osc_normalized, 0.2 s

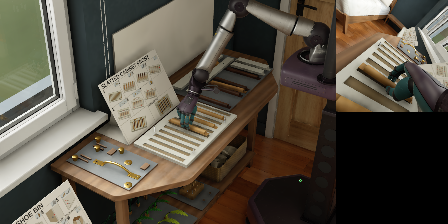R 472 363 40, 0 3 -100, 0 100 3, 16, tips 15 33 124, 23 64 125, 7 64 125, -10 43 56, -22 42 51. Base. Camera -543 1997 1382, 47 -69 -55, -83 -56 -1

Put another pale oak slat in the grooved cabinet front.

[-0.002, -0.001, -0.010, -0.001, 0.001, 0.007, 0.98, 0.000, 0.000, 0.000, 0.000, 0.000, 0.000, 0.000, 0.000, 0.000, 0.000, 0.000, 0.000, 0.000, 0.000, 0.000, 0.000, 0.000, 0.000]
